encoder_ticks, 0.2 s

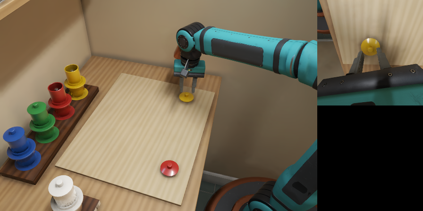R joints 13 -13 116 0 76 47, 509 -101 60, 0 0 -100, 87 50 0, 35. Camera 125 653 768, 41 -60 -69, -83 -56 0
2193,1905,3370,2048,2917,2585,35

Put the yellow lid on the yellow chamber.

2193,1905,3377,2048,2910,2585,35
